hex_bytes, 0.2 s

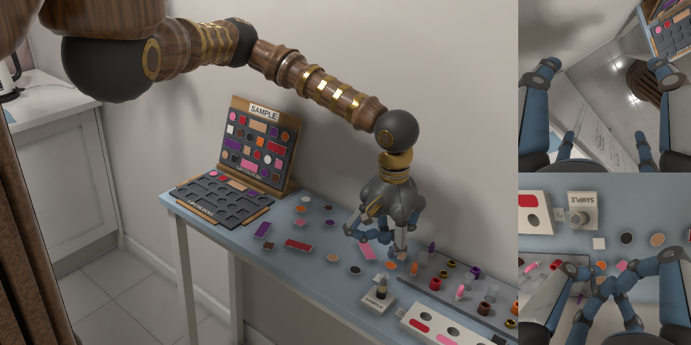R 289 647 765, 10 99 1, -7 0 100, 25, tips 0 -22 179, 34 0 132, 0 23 179, 17 0 149. L -384 380 1321, 0 100 0, 89 0 -46, 195, tips 0 110 179, 110 0 179, 0 -110 179, -110 0 179. Base. Camera 709, 0 52 86, 100 0 0

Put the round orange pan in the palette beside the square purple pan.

7BB7A8849803809823DF48008008008008008008008008008008008007FF8047FF800800800000800800800800800800800800800800800800800800800
